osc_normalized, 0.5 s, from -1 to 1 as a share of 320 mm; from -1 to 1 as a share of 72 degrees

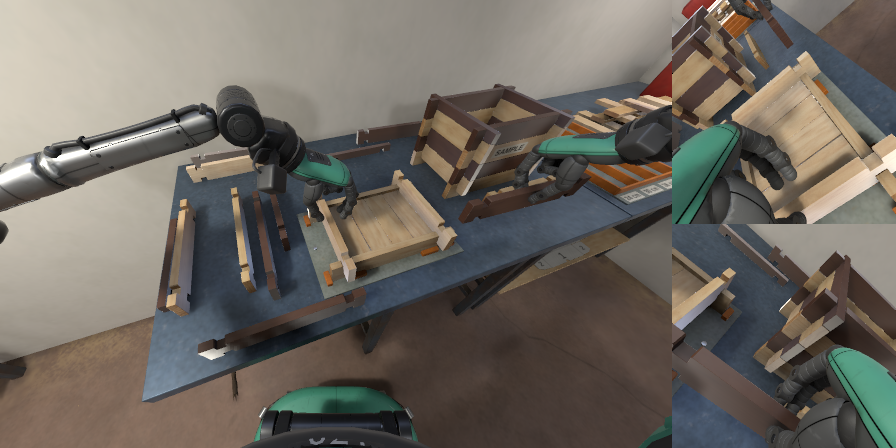R 468 -362 134, 1 -1 -100, 94 33 1, 9, tips 15 35 124, 23 59 125, 6 58 125, -10 41 58, -21 38 54. L 442 9 104, 1 -2 -100, -32 95 -2, 27, tips 15 -25 124, 23 -68 125, 6 -68 125, -10 -40 65, -22 -39 58. Base. Head 0 41. Camera 147 0 421, 65 0 -76, 0 -100 0

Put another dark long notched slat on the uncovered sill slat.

[0.066, 0.411, 0.002, -0.001, -0.013, 0.012, 1.00, 0.000, 0.000, 0.000, 0.000, 0.000, 0.000, 0.000, 0.000, 0.000, 0.000, 0.000, 0.000, 0.000, 0.000, 0.000, -0.097, 0.219, -0.023, 0.007, -0.001, 0.008, 0.42, 0.000, 0.000, 0.000, 0.000, 0.000, 0.000, 0.003, -0.003, 0.000, 0.000, 0.000, 0.000, 0.001, 0.000, 0.003, 0.000, 0.000, 0.000, 0.000, 0.000]
